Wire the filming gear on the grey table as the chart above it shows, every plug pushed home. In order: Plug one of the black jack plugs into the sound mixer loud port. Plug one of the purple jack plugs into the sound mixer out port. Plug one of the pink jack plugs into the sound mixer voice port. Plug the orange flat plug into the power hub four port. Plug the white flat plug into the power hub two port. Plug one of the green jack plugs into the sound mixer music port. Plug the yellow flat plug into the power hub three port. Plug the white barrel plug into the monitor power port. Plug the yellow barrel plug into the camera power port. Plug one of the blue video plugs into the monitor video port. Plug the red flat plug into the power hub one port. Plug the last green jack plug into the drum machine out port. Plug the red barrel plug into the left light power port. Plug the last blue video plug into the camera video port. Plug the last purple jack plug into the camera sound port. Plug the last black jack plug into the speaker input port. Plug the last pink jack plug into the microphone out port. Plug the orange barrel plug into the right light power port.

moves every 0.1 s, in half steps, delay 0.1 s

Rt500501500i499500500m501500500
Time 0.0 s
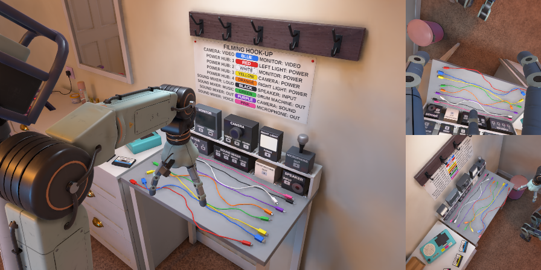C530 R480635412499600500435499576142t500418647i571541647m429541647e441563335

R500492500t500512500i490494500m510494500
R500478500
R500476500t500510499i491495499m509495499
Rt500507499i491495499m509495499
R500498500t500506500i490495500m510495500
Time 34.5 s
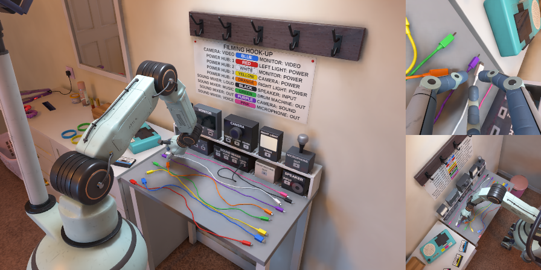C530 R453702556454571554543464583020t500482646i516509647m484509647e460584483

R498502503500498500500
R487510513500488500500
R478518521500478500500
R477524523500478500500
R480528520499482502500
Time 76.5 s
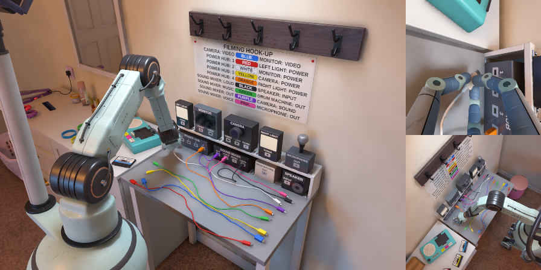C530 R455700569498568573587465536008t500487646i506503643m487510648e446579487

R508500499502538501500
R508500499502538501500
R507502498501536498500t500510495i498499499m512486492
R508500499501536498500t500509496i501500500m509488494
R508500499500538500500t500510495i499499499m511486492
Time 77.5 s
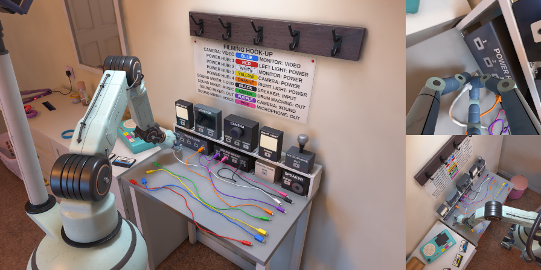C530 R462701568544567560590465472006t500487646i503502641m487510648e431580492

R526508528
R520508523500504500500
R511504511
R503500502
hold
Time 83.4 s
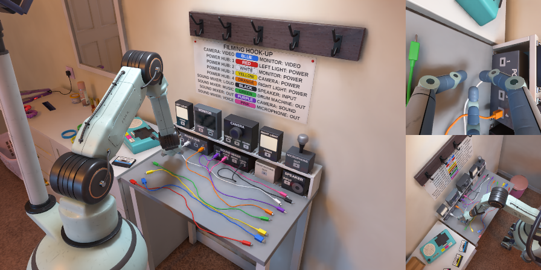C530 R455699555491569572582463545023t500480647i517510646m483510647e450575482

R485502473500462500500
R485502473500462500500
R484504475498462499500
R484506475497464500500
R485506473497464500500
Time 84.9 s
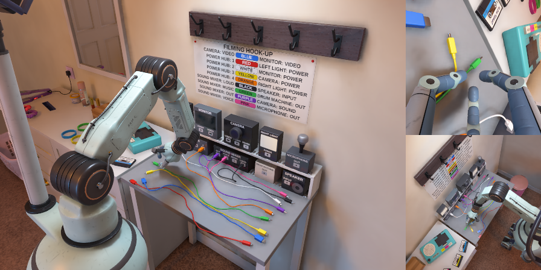C530 R445702540447571546529464589023t500480647i517510646m483510647e460579479

R459524536
R464526530
R479524517
R494522505
R499514502
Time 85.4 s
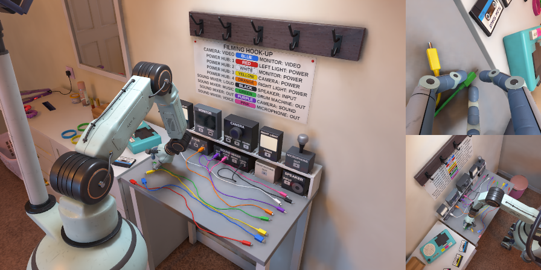C530 R436709547446571545529465589023t500480647i517510646m483510647e455585486

hold
hold
R501504498t500509501i497498501m505497500
R501506496
Rt500504500i496498500
Ri495497500m500499500
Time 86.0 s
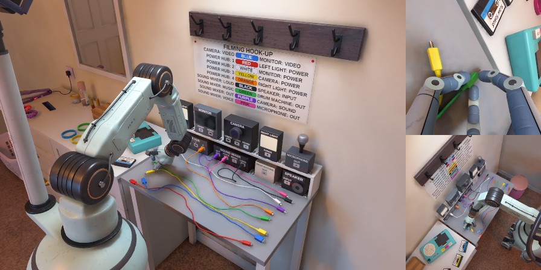C530 R436710547446571545529465589015t500487647i515509647m486509647e456587487

Rt500502499i497498499m502497499
Rt500507498i494496497m506495497
Rt500510496i491495494m511492494
R500500500t500510495i490494493m512491492
R500496500t500506497i497498498m508492495
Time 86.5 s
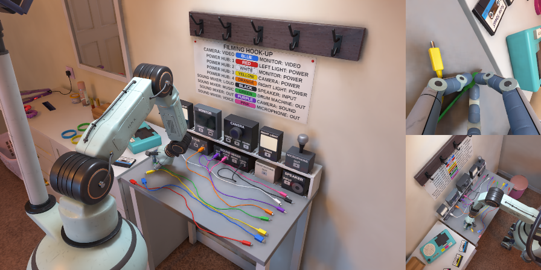C530 R436711547446571545529465589007t500490646i508504644m488510647e456587487

R500488500t500503499i503502502m504493498
R500480500t500504498i502501501m505492497
R500472500t500504498i502501501m504493497
R500468500
R500472500
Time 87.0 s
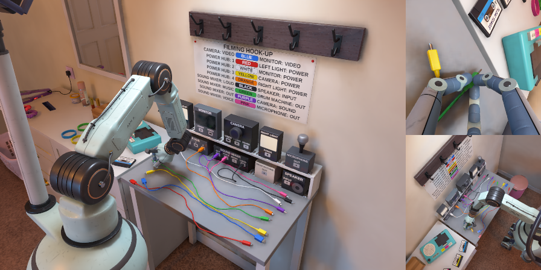C530 R436707547446571545529465589006t500489646i507504643m488509647e455583485

R500484500m504494497
hold
hold
R515498497500508500500
R531494489502518501500
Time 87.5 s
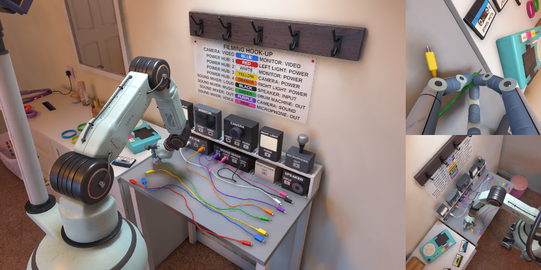C530 R436703547446571545529465589007t500489646i507504644m488509647e454580484

R546492483502528501500
R554492479502534501500
R554494479500534500500
R557494479500534500500
R559494480502534501500
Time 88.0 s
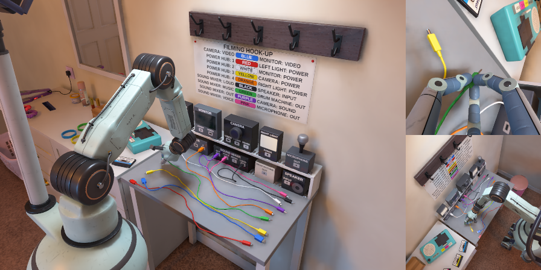C530 R449701543459570558551465578007t500489646i507504644m488509647e459576479

R557494479502536501500
R556496480502536501500
R558496481502536501500
R558496481500536500500
R556496480500534500500
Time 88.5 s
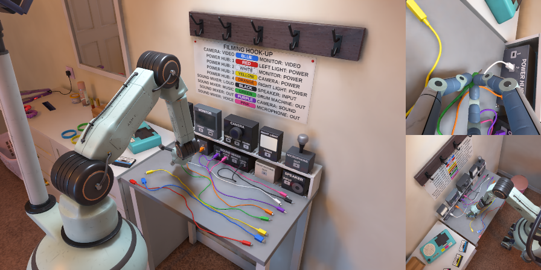C530 R466700538479569570574465557007t500489646i507504644m488509647e464573473

R556498480502534501500
R558498481503536500500
R558498481501536498500
R556498480500536500500m505493496
R558496481500536500500
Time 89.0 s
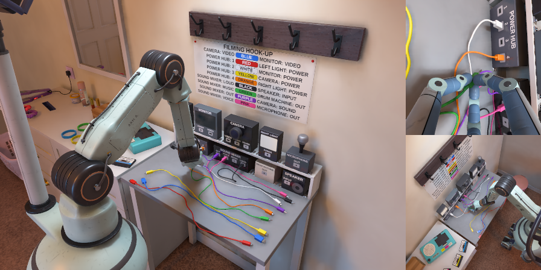C530 R482699532503568574589464528007t500489646i507504644m487509647e466572470

R558496481501536498500
R558496481501536498500m505494497
R556498483503534500500t500505498i499500500m506493497
R556496483503534500500t500504498i501500500m505494497
R556496483501536498500
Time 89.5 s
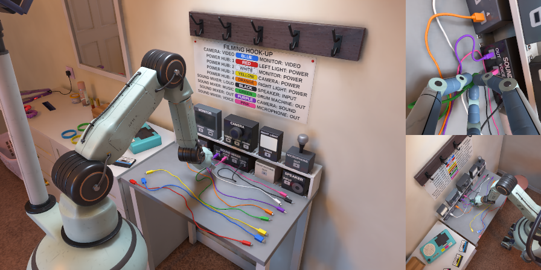C530 R499698527528567569593465497007t500489646i507504644m487508647e468572468

R560498488501536498500t500505498i501500500
R558504494501532498500t500506497i498499499m507493495
R549516508498522499500t500507497i497499499m508492495
R538524522498510499500t500508496i496498498m510492494
R526524525t500507497i498499499m508493495
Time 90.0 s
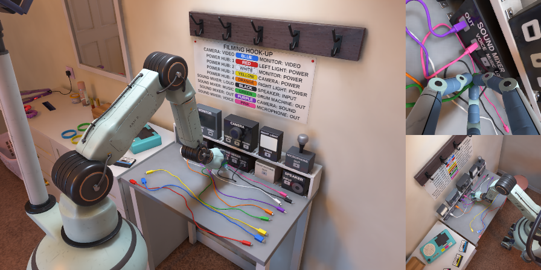C530 R515699525547566559588464470006t500489646i506504643m487508646e469574469

R517518521t500505497i501500500m506493496
R509508512t500504498i503501501m505495497
hold
hold
hold
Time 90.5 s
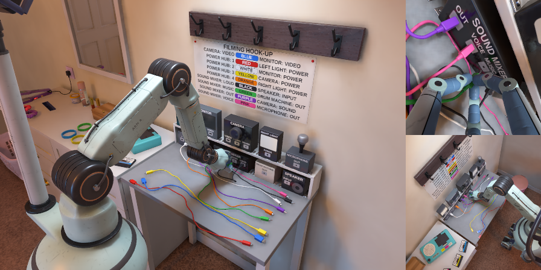C530 R519703529548566558588464469007t500489646i507504643m488509646e471579472

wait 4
R502500501
R505500504501498498500
R505500506501496498500
R507498508501496498500
R506500505
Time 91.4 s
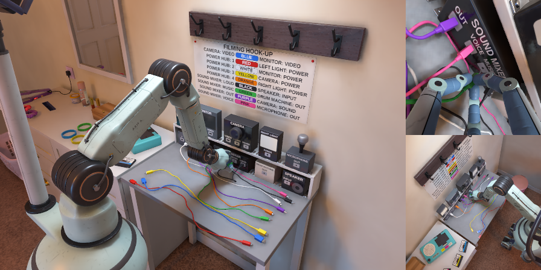C530 R520703530547565559588463470007t500489646i508504643m488509646e471580472

R506504502
R506504502
R504504501
R503502502
R504498505
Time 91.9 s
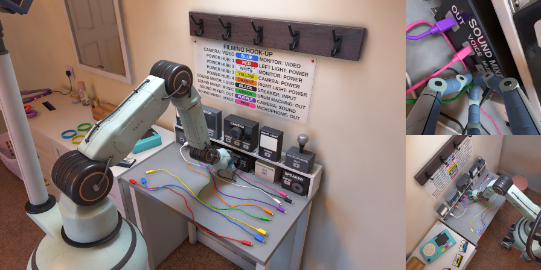C530 R521703531547565560588463471007t500489646i508504643m488509646e472581472

R504498508
R505500506
R504500505t500505498i499500500m506494497
Rt500507497i498499499m508494496
R502500501i496498499m509493496
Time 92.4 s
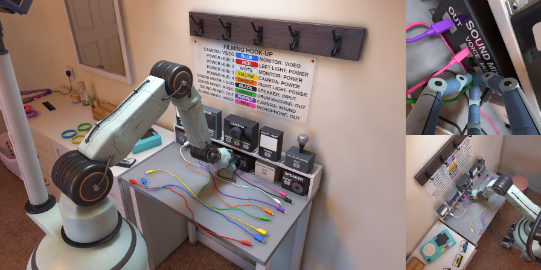C530 R522703532547565560588463471007t500489646i508504643m488509646e472581472

Rt500508496i496498498m510492494
Rt500509495i495497497m512491493
R500500503t500515492i490494493m518487488
R502498504t500517490i488493491m520485486
R504498505t500516491
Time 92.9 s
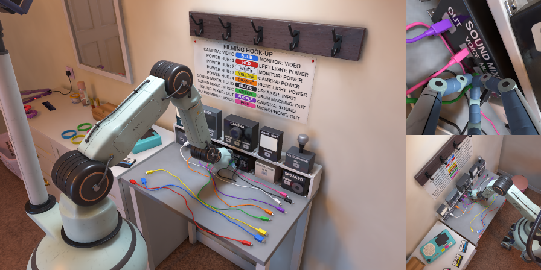C530 R522703532547565560588463471003t500490646i504502642m489510646e472581472

R507500508i490494493
R507500511
R509502512
R510502513
R512500514
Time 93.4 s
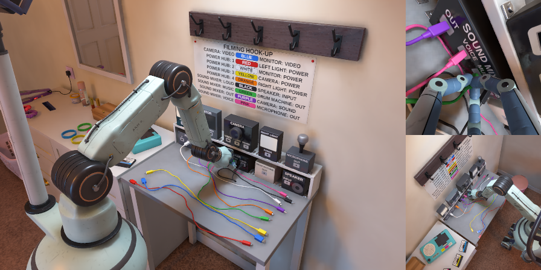C530 R523702533547565560588463471002t500491646i502502641m489509646e472581472

hold
hold
R505502506
R502502501t500513493i494497496m517488489
R500502500t500502497i504502501m507494495
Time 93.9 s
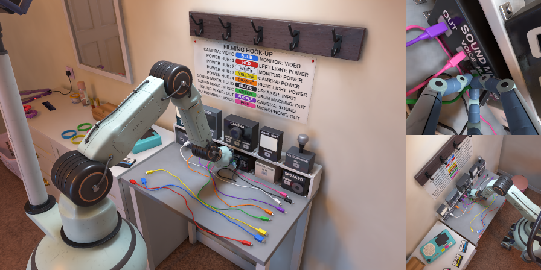C530 R523702534547565560588463471002t500490646i502501641m488509646e472581472

Rt500492500i513507505m496500500
R502500501t500490501i515509506m493501501
R498496499t500490501m493502501
R492490491t500494501
R488482483t500499500i505503501m498501500
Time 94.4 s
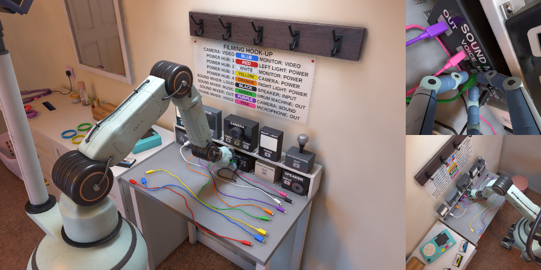C530 R523702534547565560588463471017t500482646i513507645m484509646e472581472

R487478467500508500500
R488480453499518502500i501500500m501500500
R496490446499528502500
R505500445499534502500
R507502445497536500500i499500500
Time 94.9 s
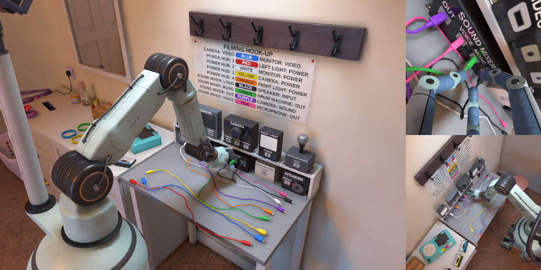C530 R521698523554565553584464460026t500479647i518510647m482510647e469574469

R509502443497538500500
R509504443499538502500
R510504445499538502500
R509504443499538502500
R509502443499538502500
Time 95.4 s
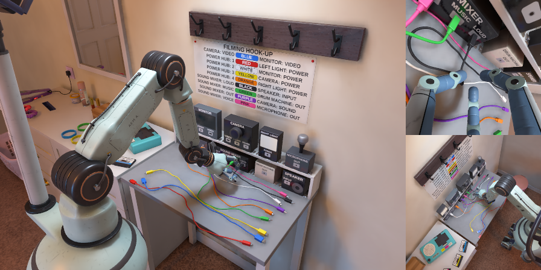C530 R524699507568567531566464434025t500479647i518510646m482510647e467573470

R510502445497538500500
R510502445497536500500
R510502445499536502500
R510502445499538502500
R510502445499538502500
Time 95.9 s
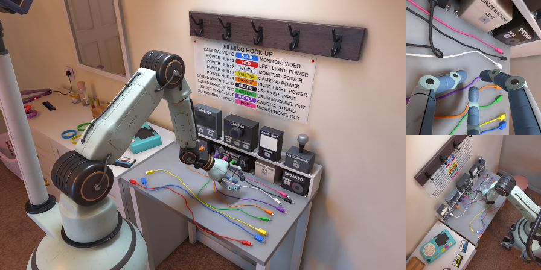C530 R526699490573568506540464416025t500479647i518510646m482510647e467572470

R511504443499538502500
R511504443500538500500
R511504443500536500500
R510502445500536503500
R513502444500538503500
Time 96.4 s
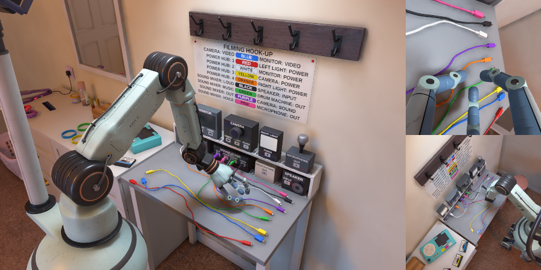C530 R529700474570569480508465407025t500479647i518510646m482510647e469574469

R513504444499538502500
R511506443499536502500
R511506443502536501500
R513506444502536501500
R510504452499530502500
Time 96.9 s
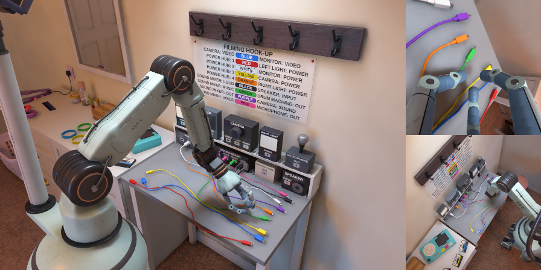C530 R532701459559570460480465409025t500479647i518510646m482510647e475575465

R507504465499524502500
R505502481500514500500
R502500494
hold
hold
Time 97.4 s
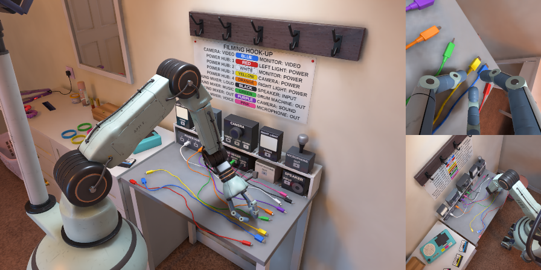C530 R534702449548571448460465415025t500479647i518510646m482510647e478577462

R518508484500504500500
R536518467498508499500
R538522464498508499500
R532524469500506500500
R518524481
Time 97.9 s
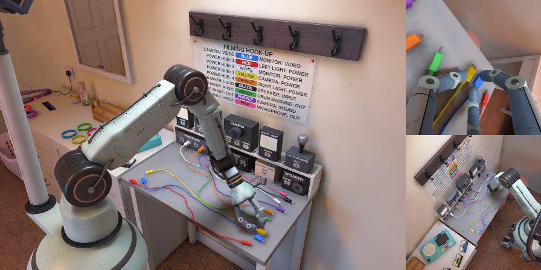C530 R540706443545570445456465418025t500479647i518510646m482510647e483581459

R508522493
R501514498
hold
Rm499500500
hold
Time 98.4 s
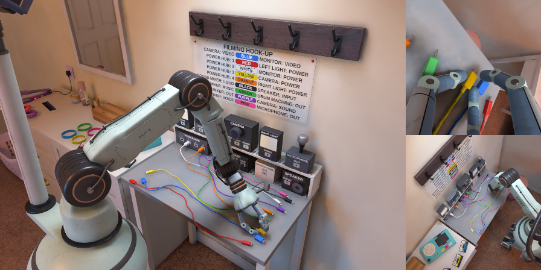C530 R542710441545571445455465418024t500479647i518510646m483510646e486585458

Rt500501500i499499500m501499500
R500502500t500505500i492495500m504498500
R500508500i496497500
R500508500t500505500i496497500m504498500
R498506499t500501500i498499499m502498499
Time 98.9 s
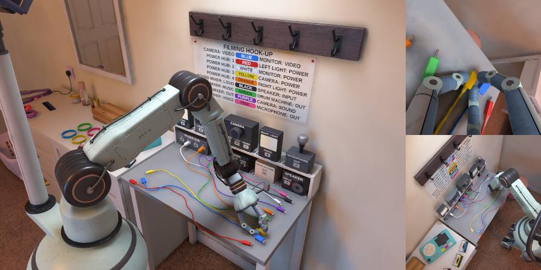C530 R542710441545571445455465418016t500484646i513507647m485510647e486585459

Rt500505498i491495496m508494496
Rt500510495i486492492m514490492
Rt500512494i485491491m517489490
Ri490495494
hold
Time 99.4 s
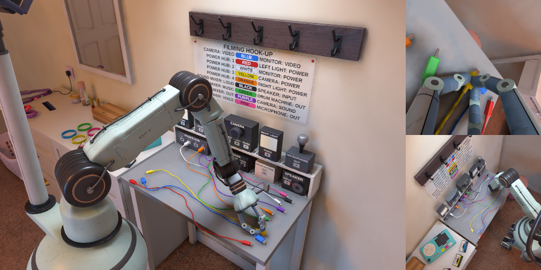C530 R542711441545570445455465418005t500486645i503501641m488510646e486586459

hold
R500500500
R500496500
R500486500
R500474500t500507497i499499500m510491494
R500468500
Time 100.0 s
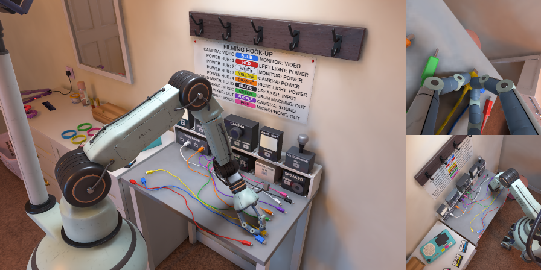C530 R542709441545571445456465418004t500486645i501501641m488510646e486585458

R500470500
R500480500t500508496
R500492500
hold
hold
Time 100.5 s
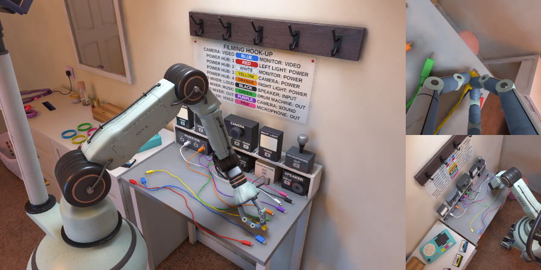C530 R542703441545571445456465418005t500486646i501501641m488510646e484579457

R498500503
R486498522498492499500t500512494i495497496m515488490
R473496545498482499500t500513493i493496495m516488489
R458492566498474499500
R449492579498470496500
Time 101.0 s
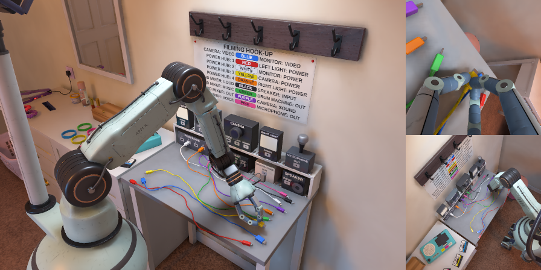C530 R539703446549570448461464415004t500486646i501501641m488510646e481578460

R446492585498468496500
R445494587500466497500i494496496
R448494583500466497500
R448496583498466496500
R446496585500466497500
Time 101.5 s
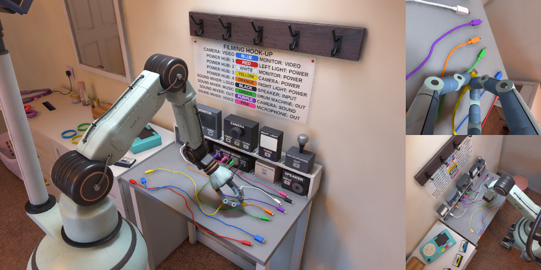C530 R525700470565567465488464408004t500486646i501501640m488510646e467575472

R448498586500466497500
R448498586501466496500
R448498583501468496500
R448498583501466496500
R448498583502466497500
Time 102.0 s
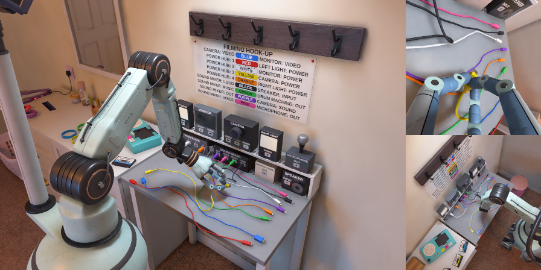C530 R510699494576564487516463408004t500486646i501501640m488510646e454575481

R448498583501466498500
R449498585501466498500t500514493i493496495m517487488
R449500585502466497500
R449498582502466497500
R450496583502466497500
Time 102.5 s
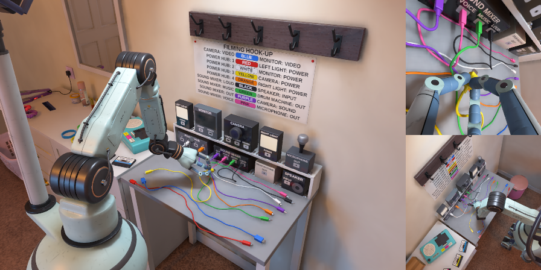C530 R496699518578562513543463418004t500487646i501501640m488510646e442577487

R452496582504468498500t500515492i491494494m520485486
R451498579504468498500t500517490i489493492m522484484
R451498579502468497500t500516491i491494493m520485485
R454498578502468497500t500517490i490493492m522484484
R457496578504468498500t500518490i489493491m523484483
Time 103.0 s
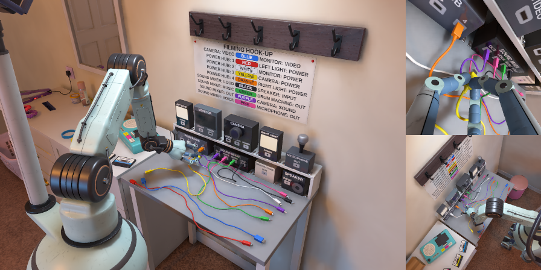C530 R482698541572559537565463433003t500487646i500501641m489510646e435579490

R461498576504470498500
R469504572503472500500
R492516559502482501500
R514524544502492501500
R522524530
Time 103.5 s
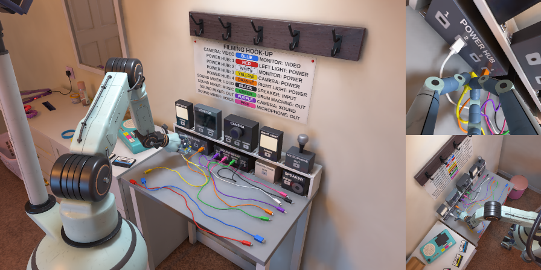C530 R473698560561557555579464450003t500487646i500501641m489510646e432583493

R517516521
R508508509t500516492i492494494m520485486
Rt500512493i495496496m516487489
hold
R500500500t500513493
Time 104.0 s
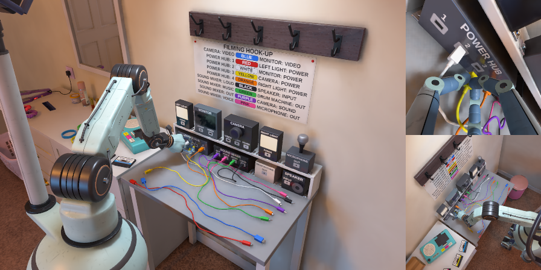C530 R477703567560557556580464451003t500486646i500501641m489510646e435588495

R502500501501500498500
R502500501502498497500
R499500502504496495500
R499498502505496494500
R500498503505496491500
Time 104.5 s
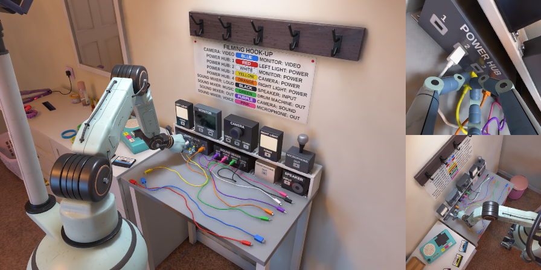C530 R477703567560555558580463452003t500486646i501501641m489510646e435589495

R502498504505498491500
R502498504505498494500
R503502502504498495500
R506506499
R506504502
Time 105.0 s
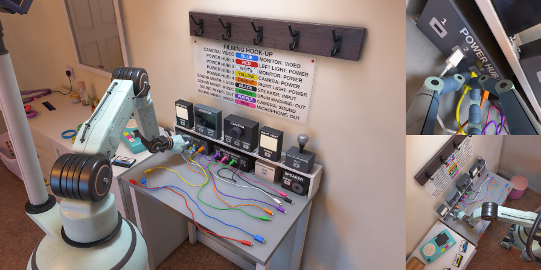C530 R477702568562548562578460452003t500486646i501501641m489510646e435592496

R506502502
R505500504
R504498505t500515492i493495495m518486487
R505498506t500517491i491494493m520484485
R507500508t500519490i489493492m523483483
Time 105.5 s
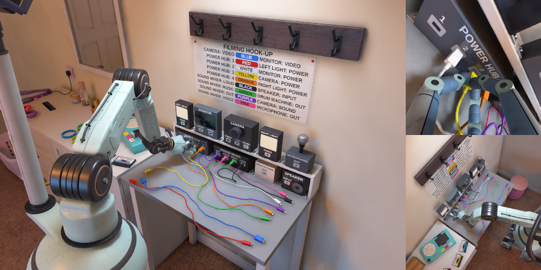C530 R478703568562548562578460453003t500486646i500500640m489510646e435593496

R507500511i490493492
R507500511
hold
hold
hold
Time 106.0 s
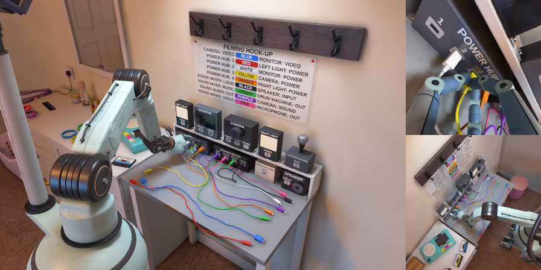C530 R479703569562548562578460453003t500487646i500500640m489509646e435593496

hold
R508500506
R508500509
R510500510
R510502510
R511502511
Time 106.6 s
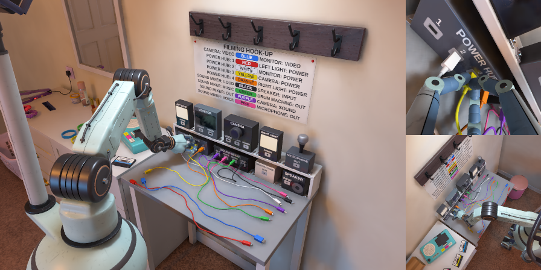C530 R479703570562548562578460453003t500487646i500500640m489509646e436593496

R511502511t500518489i491493493
hold
Ri492494494
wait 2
R505504504500500500500t500510496i496497498m512491493
R501504498t500500501i499500500m501500500
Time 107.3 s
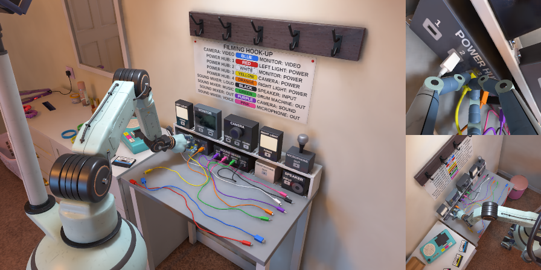C530 R479702570562548562578460453003t500487645i499500639m489509646e436593496

Rt500498500i502501500m498501500
R502502501t500496499i503502500m496502500
Rt500495499i511506502m495501499
R500498497t500494500i514508505m494501500
R493490489t500497501i513507505m496500501
